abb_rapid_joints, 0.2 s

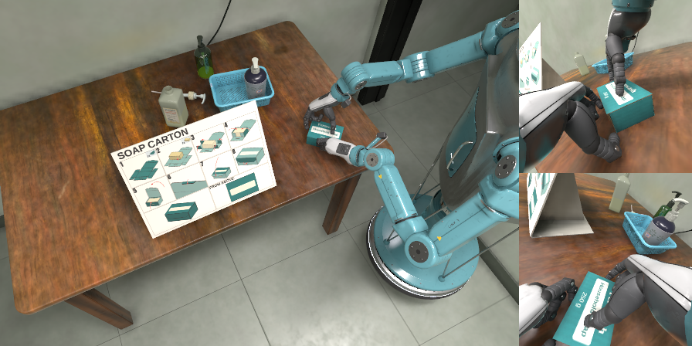R joints 50 11 -45 91 25 -83 61, 553 -19 49, -17 34 -92, 97 -11 -22, 53, tips 15 0 124, 15 92 125, 6 44 74. L joints 26 23 -50 111 -5 -55 69, 497 27 12, 23 -43 -87, -97 -3 -24, 37, tips 15 -11 112, 15 -82 113, 6 -44 74. Torso joints 242. Base. Camera 483 803 1083, 17 -49 -86, -95 -32 -1
T_ROB_R: MoveAbsJ [49.6,10.7,-44.7,90.6,24.6,-83.4,60.8], vmax, fine, tool0;
T_ROB_R: g_MoveTo 53.3;
T_ROB_R: Set_thumb [15.0,-0.5,124.2];
T_ROB_R: Set_index [15.0,92.1,125.2];
T_ROB_R: Set_middle [6.4,43.6,74.0];
T_ROB_L: MoveAbsJ [26.0,22.8,-49.6,110.6,-5.2,-54.5,69.1], vmax, fine, tool0;
T_ROB_L: g_MoveTo 36.6;
T_ROB_L: Set_thumb [15.2,-11.1,112.4];
T_ROB_L: Set_index [14.7,-82.0,112.8];
T_ROB_L: Set_middle [6.1,-43.5,74.5];
Set_torso [241.9];
Set_base [0.0,0.0,0.0];

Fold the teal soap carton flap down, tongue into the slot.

T_ROB_R: MoveAbsJ [48.7,10.8,-45.5,90.6,22.7,-81.9,61.4], vmax, fine, tool0;
T_ROB_R: g_MoveTo 38.2;
T_ROB_R: Set_thumb [15.0,14.5,125.1];
T_ROB_R: Set_index [14.8,91.8,125.0];
T_ROB_R: Set_middle [6.4,43.5,74.1];
T_ROB_L: MoveAbsJ [26.7,23.6,-50.1,110.8,-4.3,-54.4,68.8], vmax, fine, tool0;
T_ROB_L: g_MoveTo 36.8;
T_ROB_L: Set_thumb [16.0,-10.7,112.4];
T_ROB_L: Set_index [15.1,-81.6,113.4];
T_ROB_L: Set_middle [6.1,-43.5,74.6];
Set_base [0.0,0.1,0.0];
